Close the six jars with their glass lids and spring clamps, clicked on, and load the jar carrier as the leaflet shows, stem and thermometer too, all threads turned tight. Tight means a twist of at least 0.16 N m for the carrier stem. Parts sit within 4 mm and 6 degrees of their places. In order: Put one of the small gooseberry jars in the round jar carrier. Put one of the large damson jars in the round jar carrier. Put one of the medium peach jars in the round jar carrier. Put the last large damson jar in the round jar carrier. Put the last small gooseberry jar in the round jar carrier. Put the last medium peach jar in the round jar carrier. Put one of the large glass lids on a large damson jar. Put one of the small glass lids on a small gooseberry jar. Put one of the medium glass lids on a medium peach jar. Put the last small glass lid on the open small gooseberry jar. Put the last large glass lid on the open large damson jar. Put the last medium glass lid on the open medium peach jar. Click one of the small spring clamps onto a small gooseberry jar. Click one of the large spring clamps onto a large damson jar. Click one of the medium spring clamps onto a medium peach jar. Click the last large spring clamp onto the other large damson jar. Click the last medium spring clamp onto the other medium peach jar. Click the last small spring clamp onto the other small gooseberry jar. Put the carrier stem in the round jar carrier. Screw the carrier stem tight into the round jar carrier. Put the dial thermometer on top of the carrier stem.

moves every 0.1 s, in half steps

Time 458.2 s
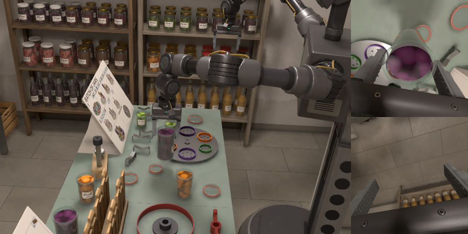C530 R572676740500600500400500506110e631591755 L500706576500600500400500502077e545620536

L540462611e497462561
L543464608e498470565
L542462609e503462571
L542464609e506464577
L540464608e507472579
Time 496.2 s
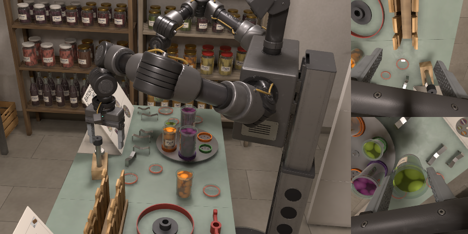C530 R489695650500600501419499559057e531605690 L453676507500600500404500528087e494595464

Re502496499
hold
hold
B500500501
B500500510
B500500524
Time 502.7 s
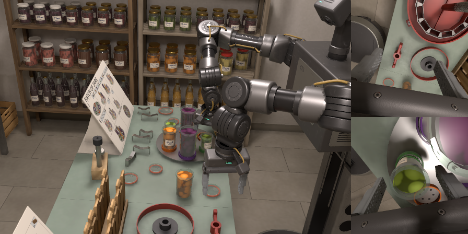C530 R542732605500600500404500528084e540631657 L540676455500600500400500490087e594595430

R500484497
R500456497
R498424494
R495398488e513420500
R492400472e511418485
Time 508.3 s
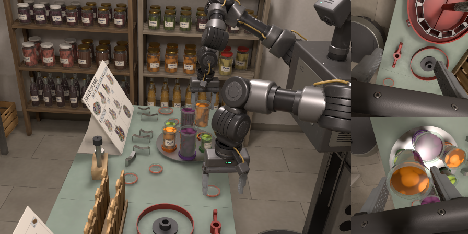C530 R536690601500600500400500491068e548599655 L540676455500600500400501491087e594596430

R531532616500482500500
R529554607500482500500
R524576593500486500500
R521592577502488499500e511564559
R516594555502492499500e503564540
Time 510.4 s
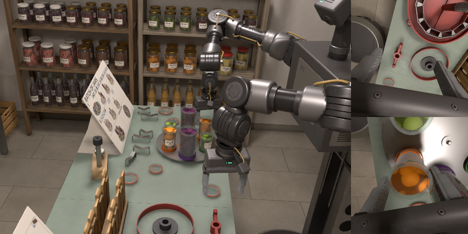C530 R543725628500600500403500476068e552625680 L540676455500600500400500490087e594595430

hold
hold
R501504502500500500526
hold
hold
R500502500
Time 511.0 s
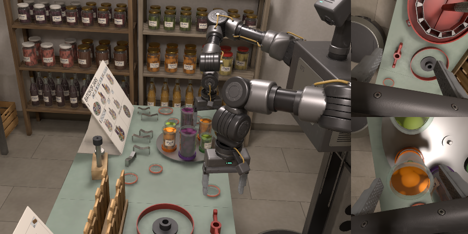C530 R543725628500600500403500476094e552626680 L540676455500600500400500490087e594595430

hold
hold
R500486500
R500460503e510466505
R498434507500506500500e519448513
R497420515500510500500e528442520
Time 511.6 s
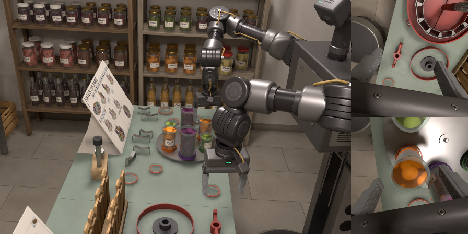C530 R543719629500600500403500478094e554620681 L540676455500600500400500491087e594596430

R493426532500522500500
R487448556500538500500
R481476582499556498500
R477500602499568498500
R474528607500572500500
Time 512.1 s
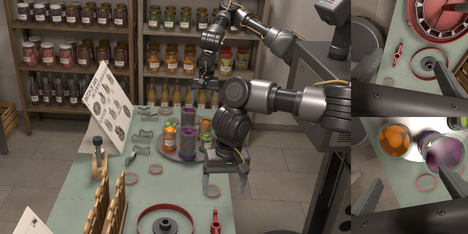C530 R539708644500600499401500514094e566616694 L540676455500600500400500490087e594595430

R477560602502568499500
R479584589502562499500e525548532
R480598584501558502500e521564527
R482592571501550502500e517564522
R487576559501540502500e512556514
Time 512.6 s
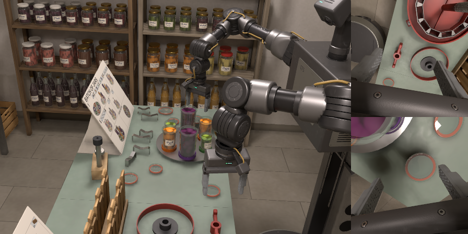C530 R534727666501600499422501563094e573630703 L540676455500600500400500490087e594595430

R491550539501526502500e509536511
R496526520501514502500e508524509
R498508507e505512506
hold
hold
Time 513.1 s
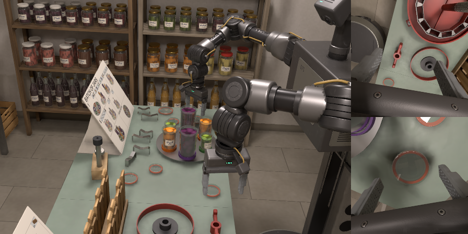C530 R533734672500600500431500572094e575636705 L540676455500600500400500490087e594595430

hold
R501518502
R504534505
R507548508
R505550506
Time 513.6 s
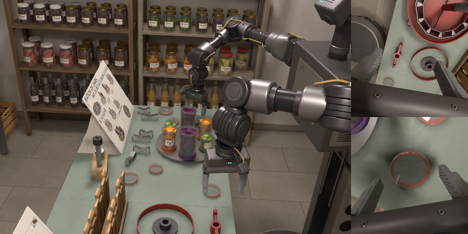C530 R533740673500600500431500572094e574638704 L540676455500600500400500490087e594595429

R504542505
R503528500
R502514499
hold
hold
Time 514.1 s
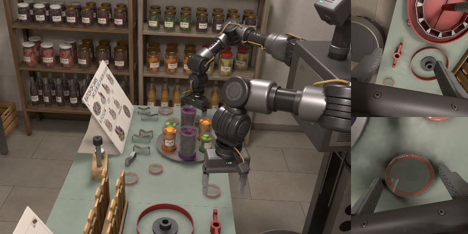C530 R534746673500600500431500572094e573642704 L540676455500600500400500490087e594595429

hold
R500500500500500500460
R500500500500500500460
R500500500500500500460
R500500500500500500460
R500500500500500500490
R500500500500500500490
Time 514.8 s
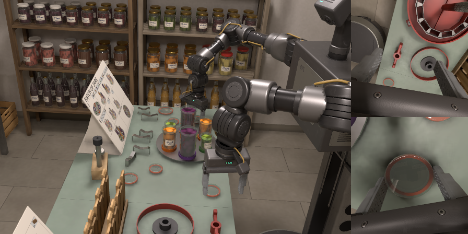C530 R534746673500600500431500572077e573642704 L540676455500600500400500490087e594595430

R499488498500500500490
R498468494
R494438484
R493408474
R490388464
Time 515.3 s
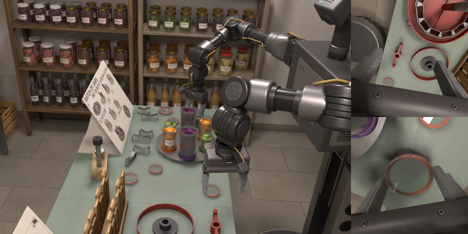C530 R532733670500600500431500572077e574637704 L540676455500600500400500490087e594595430

R487376458e490438488
R485380449e479428476
R480390440e470418462
R476406426e459416446
R471422409e449430435
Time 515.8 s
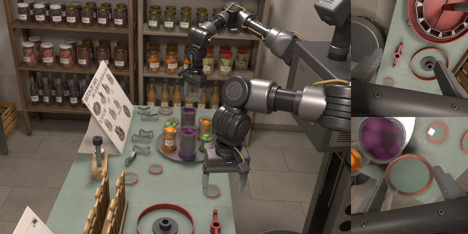C530 R528706655500600500431500572077e569619698 L540676455500600500400500490087e594596430

R473446407e448454434
R476474420500500500500e453474440
R483492446
R489500472
R496502490
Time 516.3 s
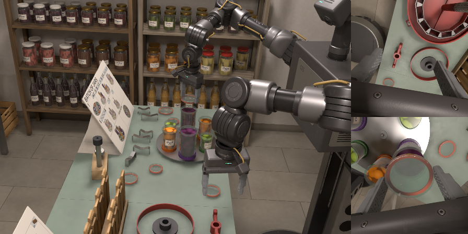C530 R523701640500600500431500572077e559612685 L540676455500600500400500491087e594595430

hold
hold
hold
R500518500
R498536501
R500548503
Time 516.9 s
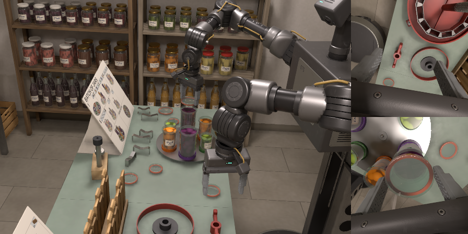C530 R523705640500600500431500572077e558615685 L540676455500600500400500490087e594595430

R498546501
R500538500
R500526500
R502514499
hold
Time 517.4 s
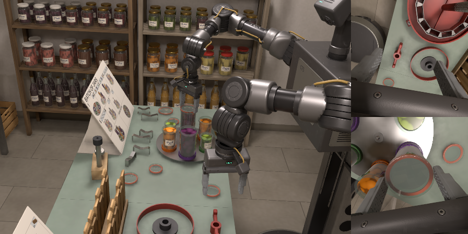C530 R523713640500600500431500572077e556620684 L540676455500600500400500490087e594595430

hold
R501502502500500500510
hold
hold
R500500500
R500496500
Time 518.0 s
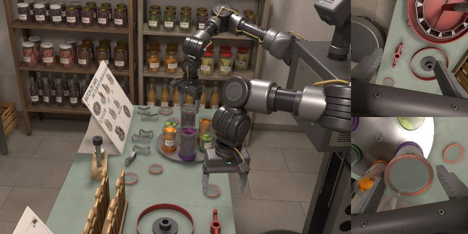C530 R523713640500600500431500572087e556620685 L540676455500600500400500490087e594595430

R497476505
R491456513
R476454534
R460468558e516480513
R445486580
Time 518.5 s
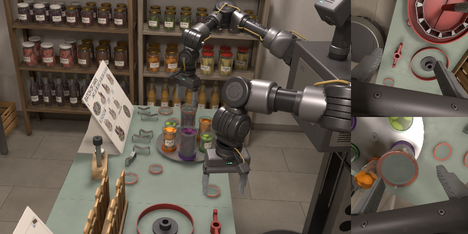C530 R518706646500600500431500572087e559616687 L540676455500600500400500490087e594595430

R438504590
R448532577
R462558557
R475592535
R483614523
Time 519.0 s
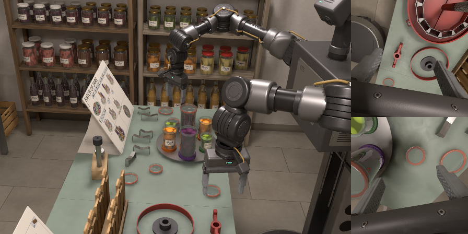C530 R507715663500600500431501572087e558622687 L540676455500600500400500491087e594595430

R489610515e483572493
R494588511e490560498
R497552505
R500522503
hold
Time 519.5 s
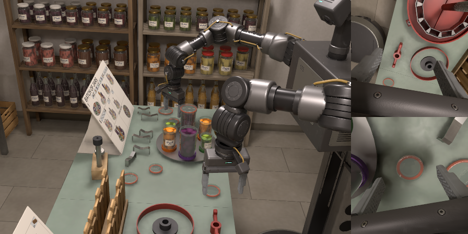C530 R505734666500600500431500572087e555634685 L540676455500600500400500491087e594595430

R502500499
hold
hold
hold
R503516503500500500487
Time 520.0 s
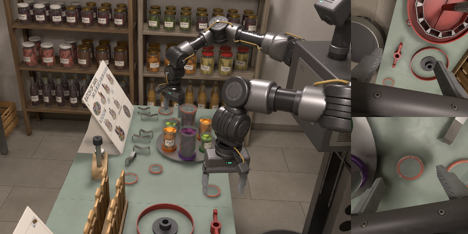C530 R505734665500600500431500572087e555634686 L540676455500600500400500490087e594595430

R504534505
R505548506
R505550506
R505542503
R501530502
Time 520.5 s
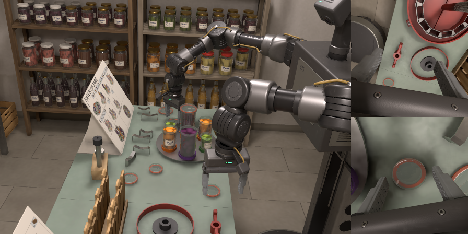C530 R506744667500600500431500572074e554641685 L540676455500600500400500490087e594595430

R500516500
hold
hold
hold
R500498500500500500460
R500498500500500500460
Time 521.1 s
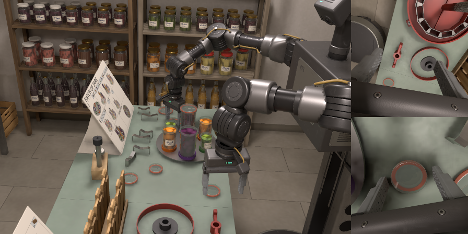C530 R506746667500600500431500572067e554642684 L540676455500600500400500490087e594595430

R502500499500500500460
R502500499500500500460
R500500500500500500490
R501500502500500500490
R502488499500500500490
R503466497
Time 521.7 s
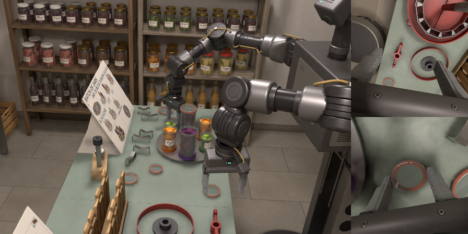C530 R507746667500600500431500572056e554641685 L540676455500600500400500490087e594595430

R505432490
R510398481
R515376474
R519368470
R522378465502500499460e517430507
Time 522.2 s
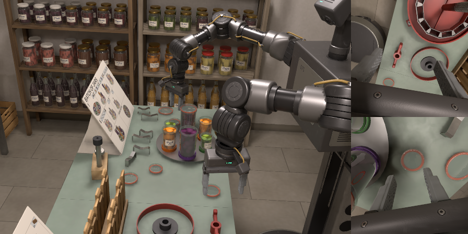C530 R509721662499600500431499572046e559628689 L540676455500600500400500490087e594595430

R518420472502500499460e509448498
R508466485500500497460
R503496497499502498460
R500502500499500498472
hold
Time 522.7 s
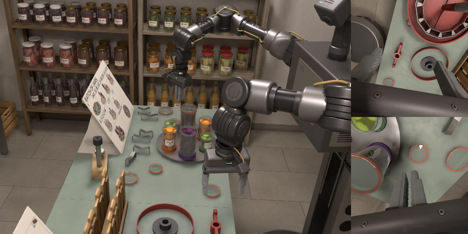C530 R511711658499600500431500573000e560621689 L540676455500600500400500490087e594596430

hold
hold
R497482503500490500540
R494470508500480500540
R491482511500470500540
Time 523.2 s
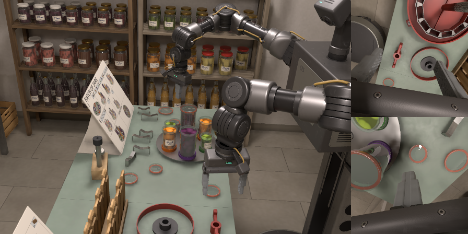C530 R511708659500600500426500568000e560620689 L540676455500600500400500491087e594596430

R489514512500462500540
R488556513500460500540
R489586515500462500540
R491594513500470500532
R492580509500478500500
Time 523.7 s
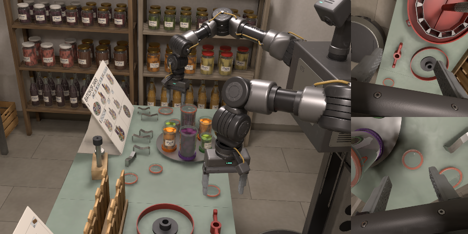C530 R508722662500600500409500542071e557626687 L540676455500600500400500490087e594596430

R497548503501488502500
R500522500501494502500
hold
hold
hold
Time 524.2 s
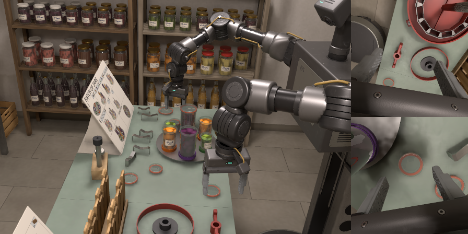C530 R508728662500600500407500536074e556630686 L540676455500600500400500490087e594596430

R502526506
R504554510
R504574510
R501572507
R501560504498500501500e496546498
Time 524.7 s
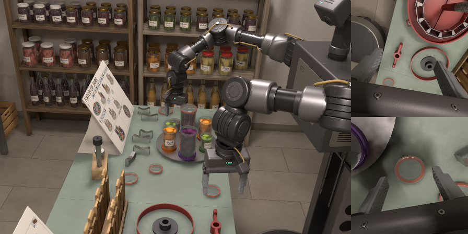C530 R508741664500600500407500536074e555637685 L540676455500600500400500490087e594596430

R501542504
R503520503
R500506500500500500500
hold
R500500500
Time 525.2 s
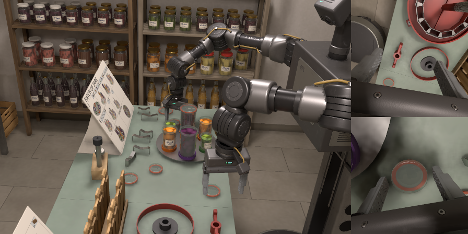C530 R508746665500600500407500536074e555642685 L540676455500600500400500490087e594595430

hold
R500500500500500500460
R500500500500500500460
R500500500500500500460
R500500500500500500460
